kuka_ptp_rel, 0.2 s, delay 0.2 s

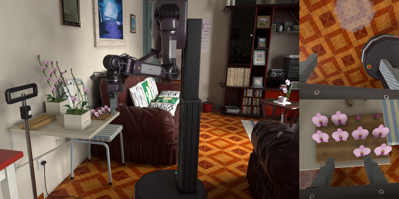R joints -8 47 -37 106 -2 -56 72, 418 -256 156, 48 -13 -87, -27 -96 -1, 52. L joints -5 -3 37 110 3 -104 -40, 342 439 253, 0 0 -100, 0 -100 0, 110. Torso joints 912. Base. Camera 246 1493 542, -6 -97 -23, -100 6 0

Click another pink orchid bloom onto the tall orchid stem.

R: PTP_REL {A1 1.42, A2 -2.09, A3 -0.90, A4 -6.02, A5 0.73, A6 3.95, A7 -1.31}
